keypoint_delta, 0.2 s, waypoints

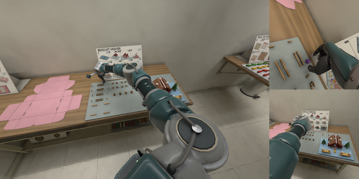R -302 577 628, 11 99 9, -64 0 77, 25, tips 15 19 125, 15 75 125, 6 43 74, -10 40 66, -22 39 60. Base. Head -43 49. Camera 631, 0 75 66, 100 0 0

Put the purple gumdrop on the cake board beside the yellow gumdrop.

R500503500497499504503499497t500503500i500498500m500500500r500500500l500500500 B500500500 E500500
